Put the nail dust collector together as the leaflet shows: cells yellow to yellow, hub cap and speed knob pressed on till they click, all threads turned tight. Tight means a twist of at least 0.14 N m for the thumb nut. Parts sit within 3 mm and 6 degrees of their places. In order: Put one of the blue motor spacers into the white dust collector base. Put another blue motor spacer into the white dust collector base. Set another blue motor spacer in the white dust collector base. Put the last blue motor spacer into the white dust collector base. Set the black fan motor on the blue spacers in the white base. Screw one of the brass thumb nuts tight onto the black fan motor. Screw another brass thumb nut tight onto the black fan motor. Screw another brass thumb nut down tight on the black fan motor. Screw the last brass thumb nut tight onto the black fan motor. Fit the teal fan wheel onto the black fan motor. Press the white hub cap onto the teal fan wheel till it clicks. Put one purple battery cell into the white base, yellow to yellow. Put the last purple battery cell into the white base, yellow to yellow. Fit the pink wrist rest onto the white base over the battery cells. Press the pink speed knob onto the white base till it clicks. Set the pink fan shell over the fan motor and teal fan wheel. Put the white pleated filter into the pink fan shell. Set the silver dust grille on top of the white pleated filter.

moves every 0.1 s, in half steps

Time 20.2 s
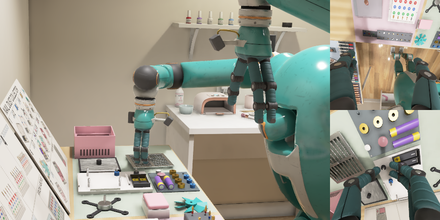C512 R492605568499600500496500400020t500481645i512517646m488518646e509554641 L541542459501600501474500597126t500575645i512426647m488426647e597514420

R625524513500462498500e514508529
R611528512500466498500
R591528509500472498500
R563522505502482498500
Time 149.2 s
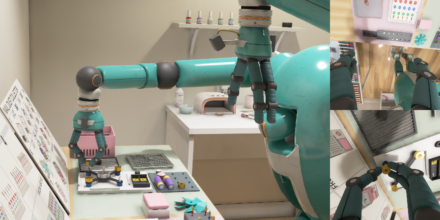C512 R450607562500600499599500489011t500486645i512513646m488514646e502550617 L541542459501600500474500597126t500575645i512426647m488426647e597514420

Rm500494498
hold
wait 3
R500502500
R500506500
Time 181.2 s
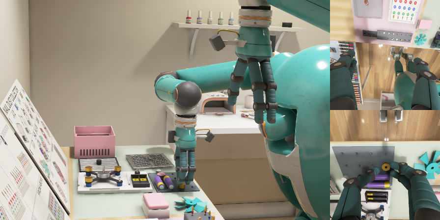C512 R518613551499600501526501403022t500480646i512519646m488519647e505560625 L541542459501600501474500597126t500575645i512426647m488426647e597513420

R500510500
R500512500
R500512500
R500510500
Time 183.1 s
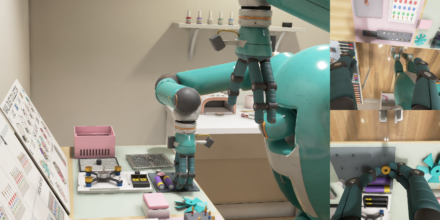C512 R518616551499600500526500403015t500484645i512515646m488515646e506562625 L541542459501600501474500597126t500575645i512426647m488426647e597513420

Rt500514494i500490496m500490496
Ri500490497m500489496
Rt500513495i500490497m500489496
Rm500488496
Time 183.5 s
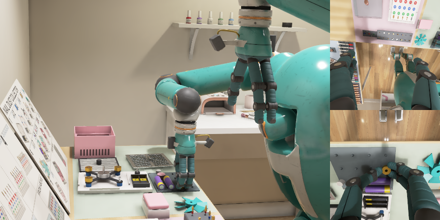C512 R518617551499600500526500403010t500486644i512513645m488514645e506562625 L541542459501600501474500597126t500575645i512426647m488426647e597513420

Rm500489496
R500498500
R500492500t500512495i500491497m500490497
R498480500500498500500t500511495i500492497
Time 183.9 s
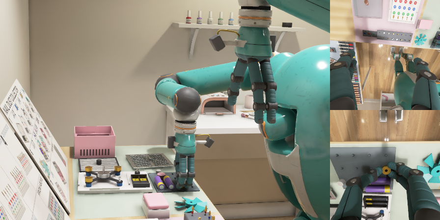C512 R518616551500600501526501403010t500486644i512513646m488514646e506562625 L541542459501600501474500597126t500575645i512426647m488426647e597513420

R494470498500492500500t500510496m500491497
R480462496500478500500i500493497
R462456495500462500500t500509496
R441460492500440500500m500492497
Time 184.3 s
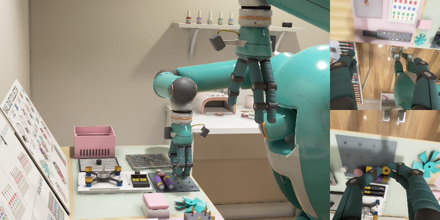C512 R513608551499600500541500409010t500486644i512513646m488514646e505556625 L541542459501600501474500597126t500575645i512426647m488426647e597513420

R425466490500422500500t500508497i500494498
R415476488502412500500
R411486489502408500500
R409498489500404500500
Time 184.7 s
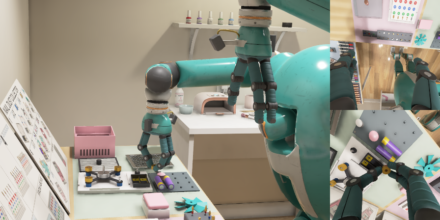C512 R496603548500600500586500450010t500486645i512513646m488514646e503551623 L541542459501600500474500597126t500575645i512426647m488426647e597513420

R409506487500404500500
R419514488500412500500
R431518491500426502500
R451518494500448502500
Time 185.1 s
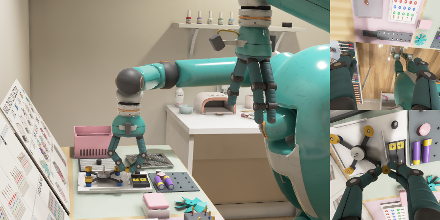C512 R478605546500600500599500511010t500486645i512513646m488514646e502550617 L541542459501600500474500597126t500575645i512426647m488426647e597513420

R472512496500468502500
R488506499500484502500
R496502500
hold
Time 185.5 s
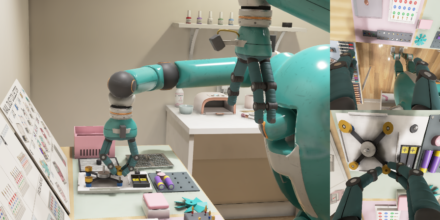C512 R474607545499600500597501526010t500486645i512513646m488514646e502551615 L541542459501600501474500597126t500575645i512426647m488426647e597513420

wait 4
R500500498
hold
R502502498
R502506498
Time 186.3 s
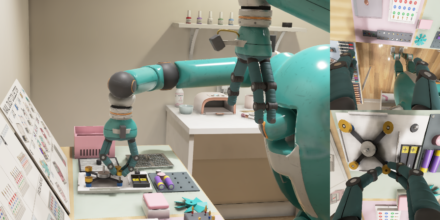C512 R474607545499600500597501526010t500486645i512513646m488514646e502551615 L541542459501600501474500597126t500575645i512426647m488426647e597513420

R500510500
R498512500
R500512500
R500510500
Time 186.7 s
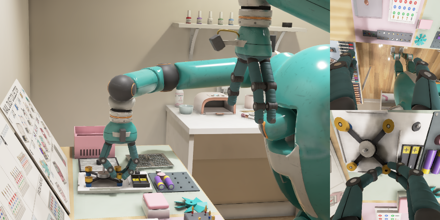C512 R474610545499600500597501526010t500486645i512513646m488514646e502552615 L541542459501600501474500597126t500575645i512426647m488426647e597513420

R500510500
R500510500
R500508500
R500500500
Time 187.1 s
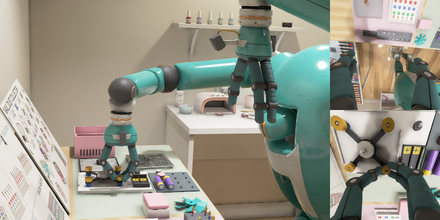C512 R475611545499600499597501526010t500486645i512513646m488513646e503553615 L541542459501600501474500597126t500575645i512426647m488426647e597513420

hold
hold
hold
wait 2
R500500500500544500500t500510496i500493498m500492497
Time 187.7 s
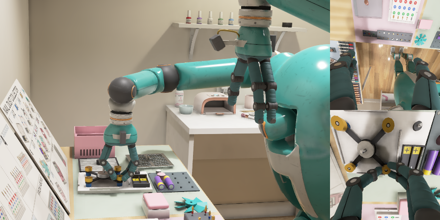C512 R475611545499600500597501526010t500486645i512513646m488513646e502553615 L541542459501600501474500597126t500575645i512426647m488426647e597513420

R500500502498590500500t500511495i500492497m500491496
R500500502498608500500
R500500502500610500500
R500500502500610502500m500490496e500504498
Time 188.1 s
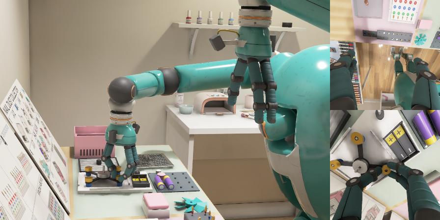C512 R475611545500600500584500446010t500486645i512513646m488513646e503555615 L541542459501600501474500597126t500575645i512426647m488426647e597513420

R502500502500610502500
R502500502498610502500
R502500500498608500500t500512495i500491497
R502500500500608500500
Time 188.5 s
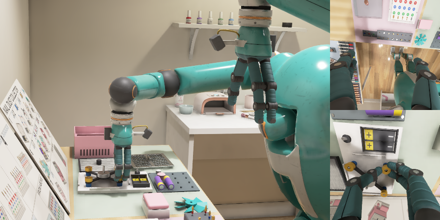C512 R475611546500600500519500402010t500486645i512512646m488513646e503557615 L541542459501600501474500597126t500575645i512426647m488426647e597514420

R502500500500610500500e502506496
R502500500500610502500
R502500500500610502500
R502500500498610500500
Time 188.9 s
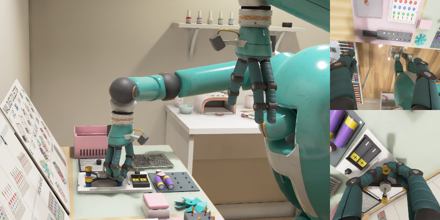C512 R476611545500600501441501419010t500486645i512512646m488513646e504559614 L541542459501600501474500597126t500575645i512426647m488426647e597513420

R500500498498610500500
R500500498500610502500e502510496
R500500498500610502500
R500500498500608502500
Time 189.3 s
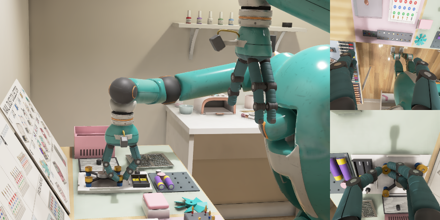C512 R476611545500600501401500487010t500486645i512512646m488513645e504562613 L541542459501600501474500597126t500575645i512426647m488426647e597514420

R500500498498608500500
R500500498498610500500
R500500498500610502500e504510496
R500500498500610502500e498492500
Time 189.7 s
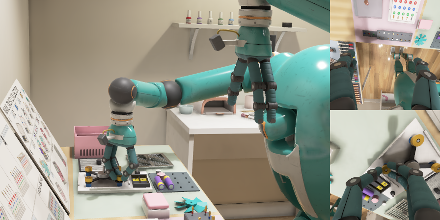C512 R475611545500600500423500563010t500486645i512512646m488513646e505565612 L541542459501600501474500597126t500575645i512426647m488426647e597513420

R498500500500610500500
R498500500498610500500e502504500
R498500500500602502500
R500500500500564502500
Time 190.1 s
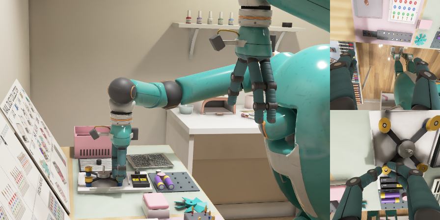C512 R475611544500600500487500599010t500486645i512512646m488513645e505566612 L541542459501600501474500597126t500575645i512426647m488426647e597513420

hold
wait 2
Rt500506498i500496499m500495499
Rt500499500i500499500m500499500
R500498500500496498500t500498500i500501500m500501500
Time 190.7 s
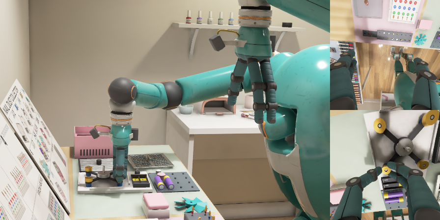C512 R475611544500600500491500600011t500485645i512513646m488514646e506566612 L541542459501600501474500597126t500575645i512426647m488426647e597513420

R500496500500486498500t500498500i500503500m500503500
R502496500500450500500t500499500
R502498500500414500500
R502500500500396500500m500500499
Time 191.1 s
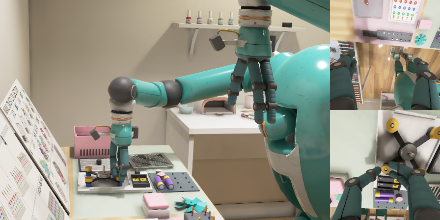C512 R475610544501600500457501590016t500483645i512516646m488516646e505565612 L541542459501600501474500597126t500575645i512426647m488426647e597513420

R502500502500390500500
R502500502502390498500e494480506
R500500502502390498500
R500500502500390498500
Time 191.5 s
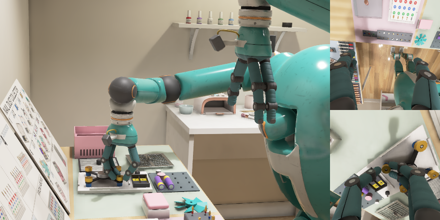C512 R476610545501600501408500540016t500483645i512516646m488516645e504561613 L541542459501600501474500597126t500575645i512426647m488426647e597513420

R500500502500390500500
R500500502500392500500m500500501
R498498502502392498500
R498500502502390498500
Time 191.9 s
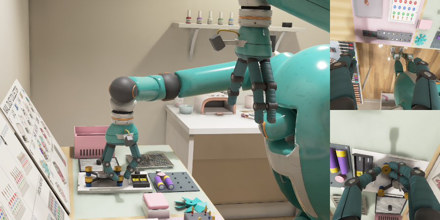C512 R476610545500600501408500461016t500483645i512516646m488516646e504559614 L541542459501600501474500597126t500575645i512426647m488426647e597513420

R498500502500390500500e496482506
R498500502500390500500
R498498502500390498500t500499500i500501500
R498500500502390498500
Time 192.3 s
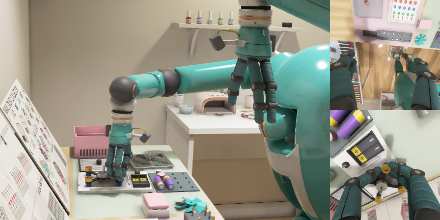C512 R475610546500600500476500403017t500483645i512516646m488516646e503556615 L541542459501600501474500597126t500575645i512426647m488426647e597513420

R498500500502392500500m500501500
R498500500500392500500
R498500500500390498500t500499500
R498500498502390498500i500501500m500501500e498486500
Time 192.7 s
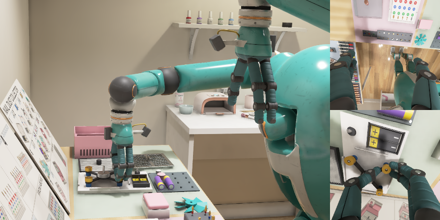C512 R475610546499600500554500416018t500482645i512517646m488517646e503555616 L541542459501600501474500597126t500575645i512426647m488426647e597513420

R498500498502390500500
R498500498500390500500
R500500498500390500500m500501500
R500500498500392500500t500499500
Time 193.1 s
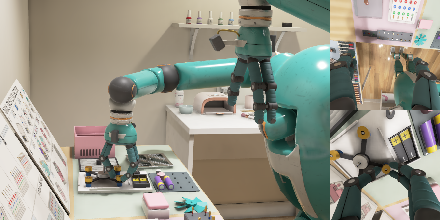C512 R474610545499600499598501482020t500481645i512518646m488518646e502553616 L541542459501600501474500597126t500575645i512426647m488426647e597514420

R500500498502392498500
R500500498502390498500e498488498
R502500498500394500500
R500502498500420500500
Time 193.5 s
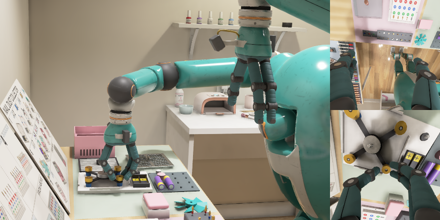C512 R475610545500600499582501558021t500480645i512518646m488518646e502551615 L541542459501600501474500597126t500575645i512426647m488426647e597514420

R500502498500448500500
R500502500500470500500
R502500500500482500500
hold
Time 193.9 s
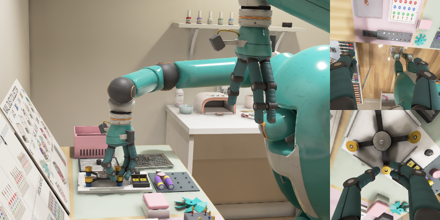C512 R475611545500600499564501577021t500480645i512518646m488518646e502551615 L541542459501600501474500597126t500575645i512426647m488426647e597514420

R500500500
R500500500500500500500
hold
R500500500t500504500i500496500m500497500
Rm500496500
R500502500500502500500t500504500i500495500
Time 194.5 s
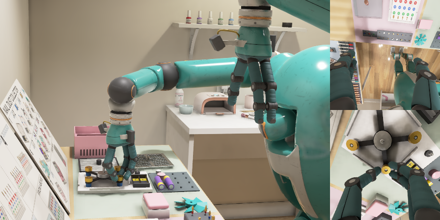C512 R475611545500600499562501578015t500483645i512515647m488516646e502551615 L541542459501600501474500597126t500575645i512426647m488426647e597514420

R500502500500504500500t500504500m500496500
R500500500500514500500t500504498i500497499m500498499
R498500500500548500500t500509496i500494497m500494497
R498500502500584500500t500510496i500492497m500493497
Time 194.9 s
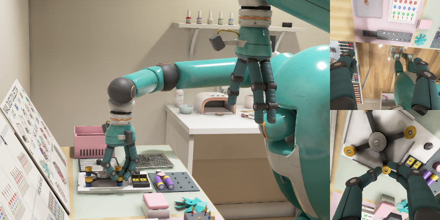C512 R475611545500600499580500561011t500486645i512514646m488514646e502551615 L541542459501600501474500597126t500575645i512426647m488426647e597514420

R498500502500602502500t500509496i500493497e502500502
R500500502498606502500t500511496i500491497m500492497
R500500502498606502500t500512495i500490497m500490497
R500500502498606500500t500510496i500492497m500492497
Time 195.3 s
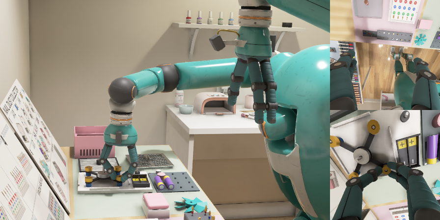C512 R474611545499600499599501487010t500486645i512513646m488514646e503552616 L541542459501600501474500597126t500575645i512426647m488426647e597513420

R500498502500606500500t500511495i500491497m500491497
R500500502500606500500t500513494i500490496e500502500
R500500502500608500500m500490496
R502498502498608502500t500512495
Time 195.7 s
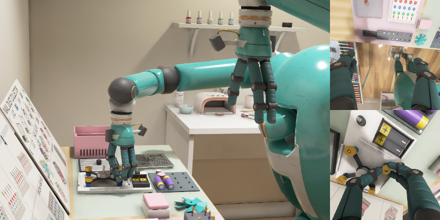C512 R475611546500600500560500420010t500486644i512513646m488514646e503554615 L541542459501600501474500597126t500575645i512426647m488426647e597514420

R502500500500606502500
R502500500500606500500m500491497
R502498500498606500500
R502500500498606502500e500504500
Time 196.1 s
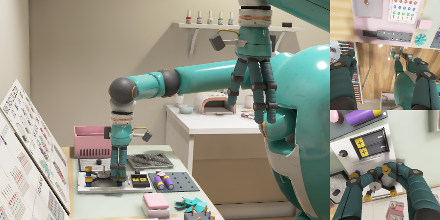C512 R475611546500600500486500401010t500486644i512513646m488514646e503557615 L541542459501600501474500597126t500575645i512426647m488426647e597513420

R502500500500606502500
R502498500500606500500
R500500498498606500500
R500500498500606500500t500511495i500491496
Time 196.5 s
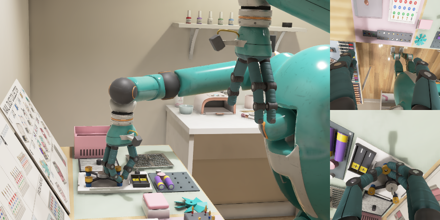C512 R476611545500600500420500440010t500486645i512513646m488513646e503558615 L541542459501600501474500597126t500575645i512426647m488426647e597514420

R500498498500606500500i500492497
R500500498500606502500m500492497e502506498
R500500498500606502500t500510496i500493497m500493497
R500498498498606502500t500511495i500492497m500492497
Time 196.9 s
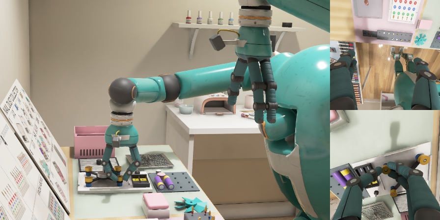C512 R476611545501600501401501515010t500486645i512513646m488513646e504560614 L541542459501600501474500597126t500575645i512426647m488426647e597513420

R500498498498606502500
R500500498500606500500
R498498498500606500500e504510496
R498498500500606502500
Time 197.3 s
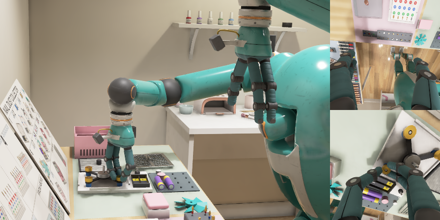C512 R475611544501600500441501581010t500486645i512513646m488513646e505564613 L541542459501600501474500597126t500575645i512426647m488426647e597513420

R498500500498606502500
R498500500498600500500
R500498500500562500500
R500498500500522500500t500509496i500493497m500493497
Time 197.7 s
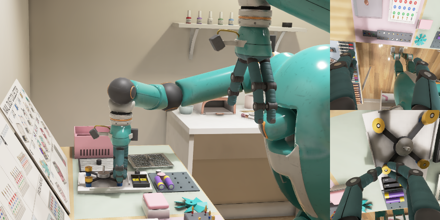C512 R475611544501600499493501600010t500486645i512513646m488513646e506567612 L541542459501600501474500597126t500575645i512426647m488426647e597513420

R500498500500504500500t500507497i500495498m500495498
hold
Rt500506498i500496499m500496499
Rt500502499i500498499m500498499
R500498500500498500500t500499500i500501500m500501500
R500498500500494500500t500498500i500502500m500502500
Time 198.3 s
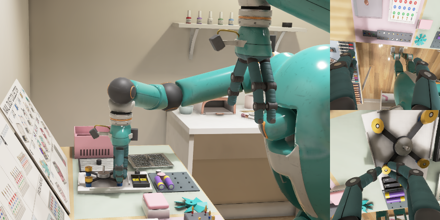C512 R475611544501600499494501600013t500485645i512514646m488514646e506567612 L541542459501600501474500597126t500575645i512426647m488426647e597513420

R502496500500486500500t500498500i500502500m500503500
R502496500500452500500e494484504
R502498502502412500500m500501500
R502500502502394500500
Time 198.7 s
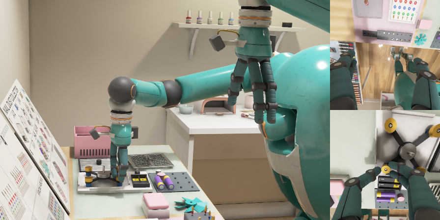C512 R475610545501600499469501595017t500483645i512516646m488517646e505564612 L541542459501600501474500597126t500575645i512426647m488426647e597514420

R502500500500390498500t500499500i500502500
R502500502500390498500
R500500502500390500500
R500500502500390500500t500499500m500501500e496480504
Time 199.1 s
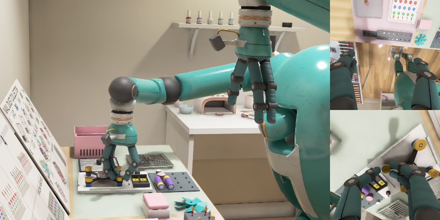C512 R476610545500600500406500533018t500482645i512517646m488517646e504562614 L541542459501600501474500597126t500575645i512426647m488426647e597514420

R500500502502390498500i500501500
R500498502502390498500
R500502502500390498500
R498498502500390500500t500499500m500501500
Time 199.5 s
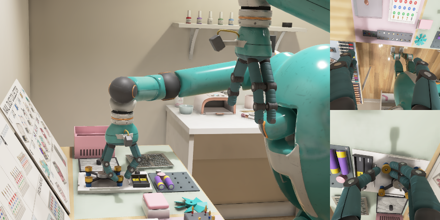C512 R476610545501600501411501454020t500481645i512518646m488518646e504559614 L541542459501600501474500597126t500575645i512426647m488426647e597513420

R498500502500390500500
R498500502502390498500
R498500502502390498500e496484502
R496498500500390500500
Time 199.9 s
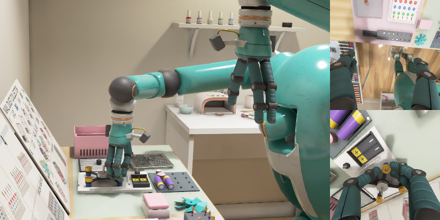C512 R475610546500600501474501404021t500480645i512518646m488519646e503556615 L541542459501600501474500597126t500575645i512426647m488426647e597513420

R498500500500390500500
R498500500502390498500
R498500498502390498500
R498500496500390500500
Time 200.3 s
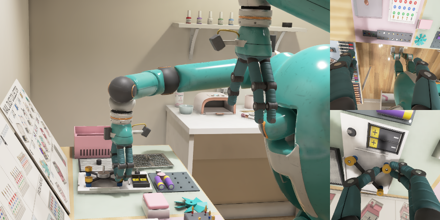C512 R475610546500600501543501410021t500480645i512518646m488519646e503554615 L541542459501600501474500597126t500575645i512426647m488426647e597513420

R500500498500390500500
R500500500500390498500e498486502
R498500498500390498500
R498500498500390500500
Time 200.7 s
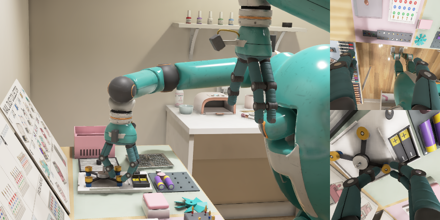C512 R474610545500600499598500480021t500480645i512518646m488519646e503552615 L541542459501600501474500597126t500575645i512426647m488426647e597513420

R500500498502390500500
R500498498502390500500
R502500498500394500500
R502502498500420500500
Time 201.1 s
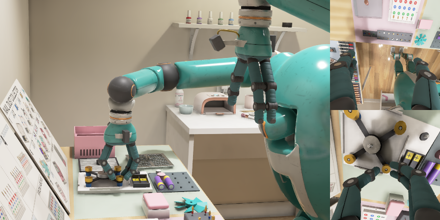C512 R475610545500600499582501557021t500480645i512518646m488519646e502551615 L541542459501600501474500597126t500575645i512426647m488426647e597513420

R500504500500448500500
R500504500500470500500
R500502500500482500500
hold
